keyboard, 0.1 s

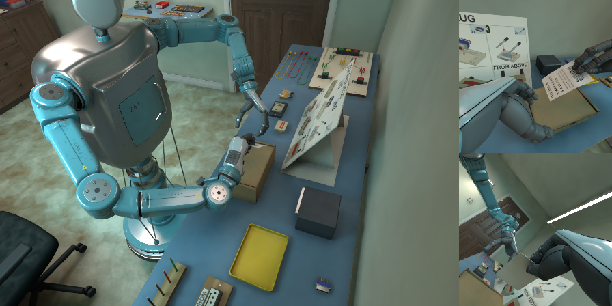R 23 590 625, 44 49 75, 20 -87 45, 0, tips 15 38 124, 20 49 125, 5 50 125. L 28 642 760, -43 72 -54, -89 -24 39, 64, tips 15 -7 125, 21 -86 125, 4 -86 126. Base. Camera 783, -4 71 71, 100 6 0

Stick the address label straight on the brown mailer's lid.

R> a2 f4 w2 q1 l1 L> x1
